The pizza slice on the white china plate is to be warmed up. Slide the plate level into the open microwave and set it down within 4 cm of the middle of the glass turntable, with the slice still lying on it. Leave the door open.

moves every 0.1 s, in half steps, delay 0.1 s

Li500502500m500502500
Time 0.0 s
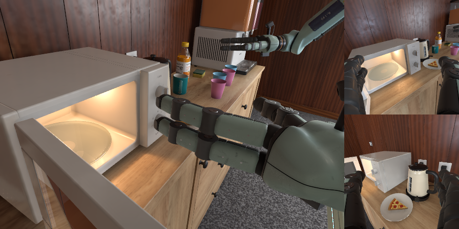C528 R566539475403507476477514596152t500408677i515590678m485590678e679469451 L523537321449507586586509550152t500592677i515409678m485409678e609461275

Li500504500m500504500
Li500522506m500522506
Li500524506m500524506
Li500524505m500524505
Li500525503m500525503
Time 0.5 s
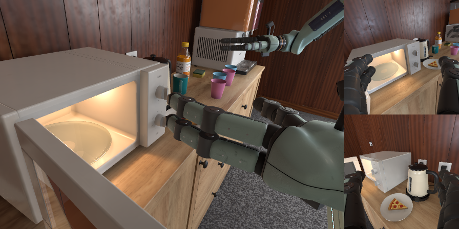C528 R566539475403507476477514596152t500408677i515590678m485590678e679469451 L523537321449507586586509550139t500592677i515431683m485431683e609461275

Li500525501m500525501
R500500500 Li500524500m500524500
Li500524498m500524498
Li500524496m500524496
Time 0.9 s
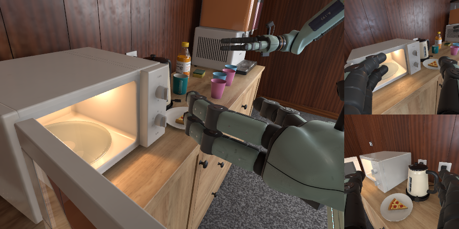C528 R566539475403507476477514596152t500408677i515590678m485590678e679469451 L523537321449507586586509550109t500592677i515460685m485460685e609461275

Li500523495m500523495
Li500518495m500518495
hold
hold
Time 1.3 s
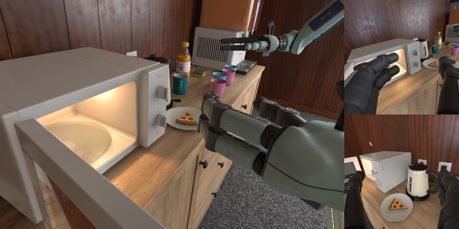C528 R566539475403507476477514596152t500408677i515590678m485590678e679469451 L523537321449507586586509550083t500592676i515487679m485487679e609461275

L499504510497502499500
L498510524493504500500
L497518546484508500500
L496526565478510501500
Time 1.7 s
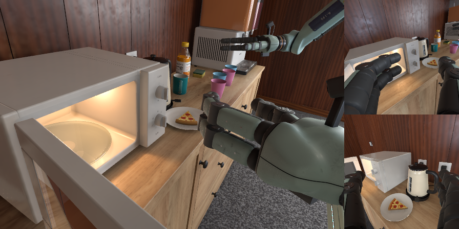C528 R566539475403507476477514596152t500408677i515590678m485590678e679469451 L522538324451510587587511548081t500592676i515489679m485489679e609461275

L497532583472512500500
L498540596468514500500
L500540602464514502500
L502540603464512502500
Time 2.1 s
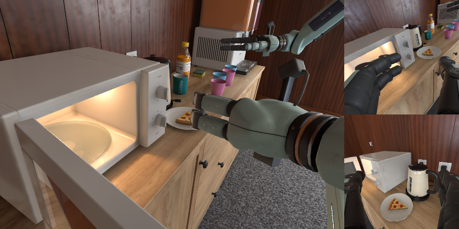C528 R566539475403507476477514596152t500408677i515590678m485590678e679469451 L522546342459527587591521536080t500592676i515489679m485489679e609460276

L507540603464512502500
L510540603464510502500
L510538601464508502500
L514534596465508504500
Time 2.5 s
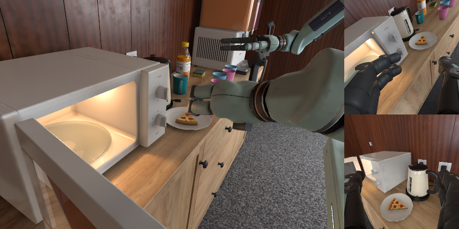C528 R566539475403507476477514596152t500408677i515590678m485590678e679469451 L523555364466548581593530522080t500592677i515489679m485489679e605461277

L517532592466506506500
L518532589469504507500
L517526573476504507500
L512516544486502504500
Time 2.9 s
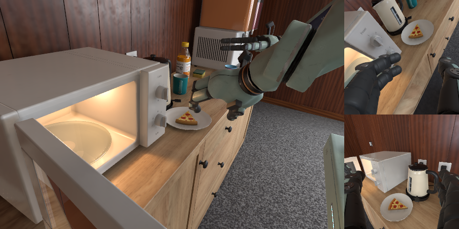C528 R566539476403507476477514596152t500408677i515590678m485590678e679469451 L527562382467564570592537510080t500592677i515489679m485489679e594463278

L506508518e486500513
L504504507498500501500e499496514
L502504508e502496515
L503504510497500502500e501498513
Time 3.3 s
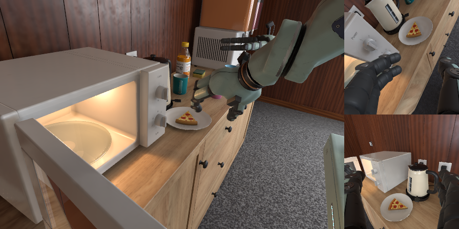C528 R566539475403507476477514596152t500408677i515590678m485590678e679469451 L528564386467566567592538508080t500592677i515489679m485489679e589463281

L502502508497500502500e501498513
L502504508496500500500e501496513
L502504508e502496515
L503504510498500501500e502496515
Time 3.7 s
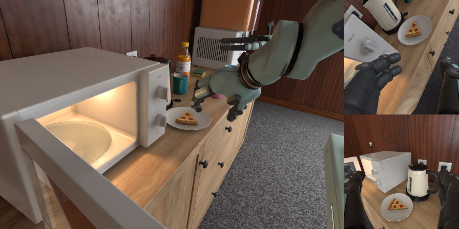C528 R566539475403507476477514596152t500408677i515590678m485590678e679469451 L528565388466568565592539506080t500592677i515489679m485489679e589463284

L502502508498500501500e505496516
L502502508497500502500e506496518
L503502510e506496518
L502502508497500502500e505496516
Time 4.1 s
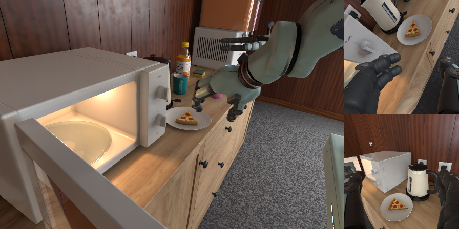C528 R566539475403507476477514596152t500408677i515590678m485590678e679469451 L529566390466569564591540506080t500592677i515489679m485489679e590462287

L501502506e502496515
L502504508497500502500e503496517
L502504508e503496517
L502502508497500502500e505496516
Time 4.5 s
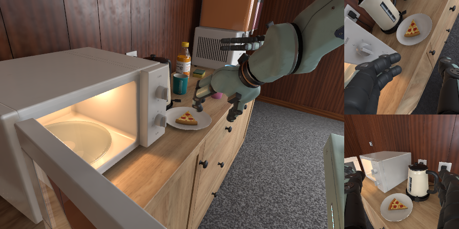C528 R566539475403507476477514596152t500408677i515590678m485590678e679469451 L530567391465570563591541505080t500592677i515489678m485489679e591461290

L502500508e507496517
L502502508497500499500e506498518
L502504508497502499500
L501504509497500502500
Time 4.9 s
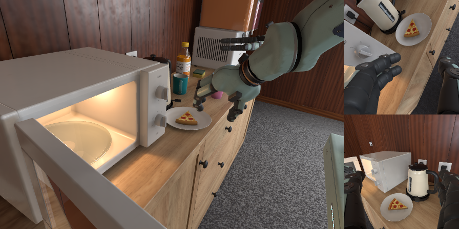C528 R566539476403507476477514596152t500408677i515590678m485590678e679469451 L530567393465571562591542504080t500592677i515489679m485489679e592460294

L502504508497500502500
L503502510
L501502509497500502500
L505508516495500503500
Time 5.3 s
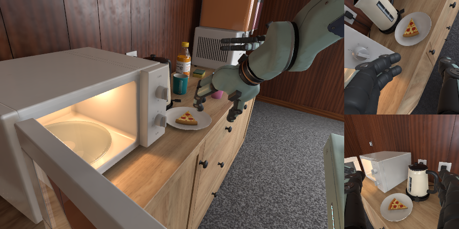C528 R566539476403507476477514596152t500408677i515590678m485590678e679469451 L530568395465571560590543503080t500592677i515489679m485489679e593460297

L511510526493500504500
L512512532491500505500
L510514533490500506500
L512514532490500506500
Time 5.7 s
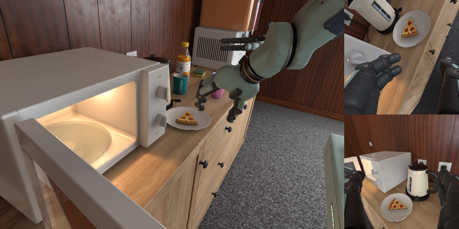C528 R566539476403507476477514596152t500408677i515590678m485590678e679469451 L532570400463573557589545500080t500592677i515489679m485489679e597459307

L513514534490500506500
L517520545486500508500
L523528559484500512500
L531532568480498514500
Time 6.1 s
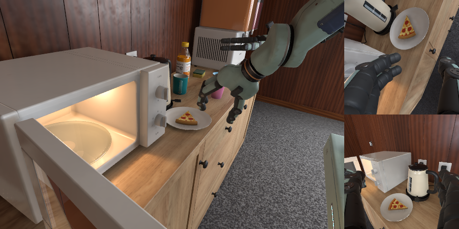C528 R566539475403507476477514596152t500408677i515590678m485590678e679469451 L535574408459576550587550496080t500592677i515489679m485489679e604459322

L532534570481498516500
L532536570481498516500
L533538571481498518500e569550601
L538542577480496521500e564558597
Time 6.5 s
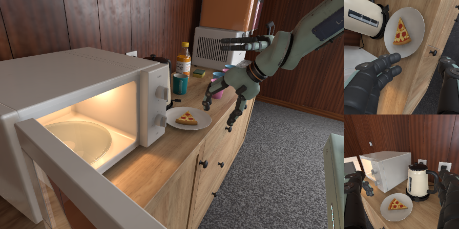C528 R566539475403507476477514596152t500408677i515590678m485590678e679469451 L541582422450578538581558489080t500592677i515489679m485489679e620466347

L540548583479496524500
L539548582479496524500
L533542569482496520500
L526532548488498514500
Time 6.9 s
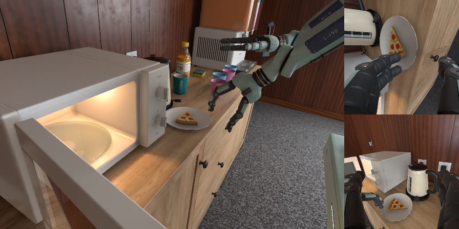C528 R566539476403507476477514596152t500408677i515590678m485590678e679469451 L549591439437573525571568482080t500592677i515489678m485489679e631479366

L515520530493500509500
L506510515498500504500
L502502503
hold
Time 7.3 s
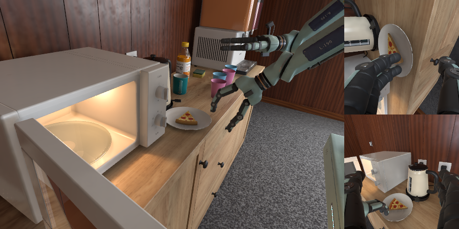C528 R566539476403507476477514596152t500408677i515590678m485590678e679469451 L552595444433571521568571479080t500592677i515489678m485489678e635487374

hold
L500500500
hold
Le485494497
Le471488494
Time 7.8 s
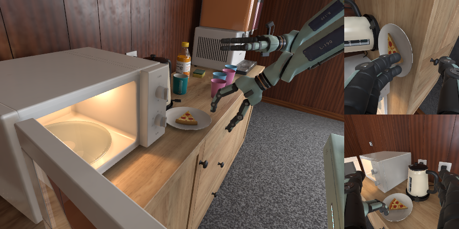C528 R566539476403507476477514596152t500408677i515590678m485590678e679469451 L552595444433571521568571479080t500592677i515489678m485489678e635486374

Le463488492
Le463488492
L497506502502498503500e470498501
L490520503502496508500e496518521
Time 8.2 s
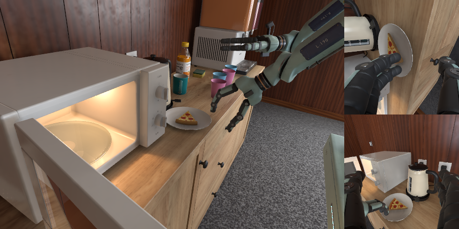C528 R566539476403507476477514596152t500408677i515590678m485590678e679470451 L552595444433571521568571479080t500592677i515489678m485489678e629484373

L486538508503494512500
L483550510505490516500
L484552509506492518500
L489544504504496514500
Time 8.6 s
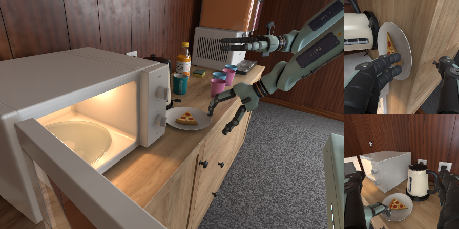C528 R566539476403507476477514596152t500408677i515590678m485590678e679469451 L549602445426565519563576484080t500592677i515489678m485489678e632492380

L496532500502498508500
L500522500502500503500
L511514498502500503500
L525506495
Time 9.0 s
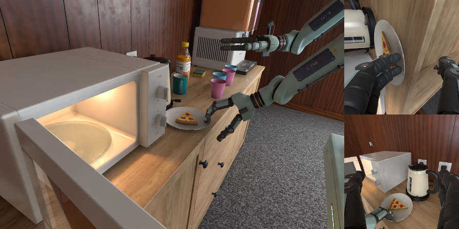C528 R566539476403507476477514596152t500408677i515590678m485590678e679469451 L547609446422559519558581487080t500592677i515489678m485489678e639502386

L534504491499500503500i500501499
L540502488499500503500i500503498m500503498e541506490
L542502489i500505497m500505497
L543502491501500502500i500507496m500507496
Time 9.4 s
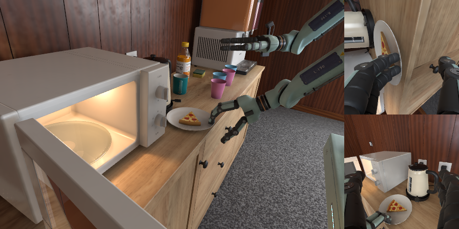C528 R566539476403507476477514596152t500408677i515590678m485590678e679469451 L553610444420557519556582487083t500592677i515487679m485487679e646504385

L539502491501500502500i500508496m500508496
L534502491i500508497m500508496
L526498494498500501500
L516494495
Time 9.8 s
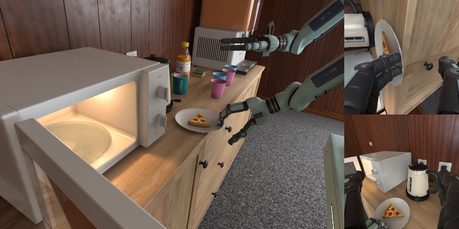C528 R566539476403507476477514596152t500408677i515590678m485590678e679470451 L560610443419556519554583487079t500592677i515491676m485491676e653504383

L503490498500500504500
L491486501503500510500i500495503m500495504
L483486503505500516500i500490504m500491505
L478490506505500516500i500494503m500494504
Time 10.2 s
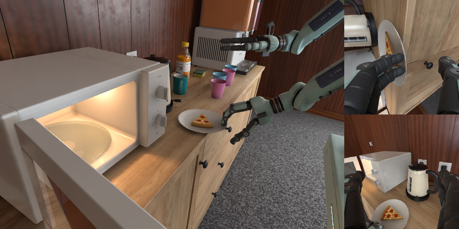C528 R566539476403507476477514596152t500408677i515590678m485590678e679470451 L562608443417553520551585488075t500592677i515494676m485494675e656505382

L480496505503500512500i500499500m500499500
hold
hold
Li500501500
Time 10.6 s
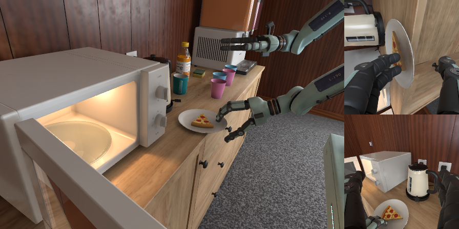C528 R566539476403507476477514596152t500408677i515590678m485590678e679470451 L558606443413545521544589490081t500592677i515488678m485489678e660510384

hold
Lt500496500i500509494m500509494
Lt500493501i500517491m500517491
Lt500470507i500516491m500516491
Lt500464507i500512491m500512491
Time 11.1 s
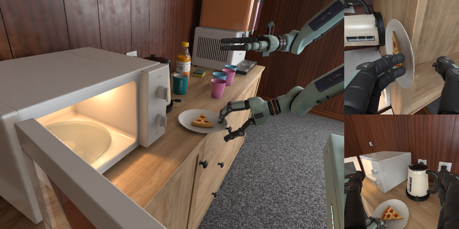C528 R566539476403507476477514596152t500408677i515590678m485590678e679470451 L558606443413545521544589490063t500586678i515501672m485501672e660510384

Lt500460504i500507493m500507493
Lt500460498i500505493m500505493
Lt500461493i500505493m500504493
Lt500463489i500504493m500504493
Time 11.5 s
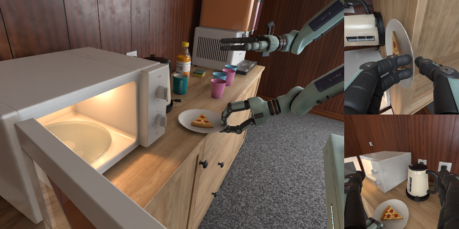C528 R566539476403507476477514596152t500408677i515590678m485590678e679470451 L558606443413545521544589490002t500535682i515511662m485511662e660510384

Lt500465486i500505493m500505493
Lt500465485i500507492m500508492
Lt500466484m500509492
Lt500466484
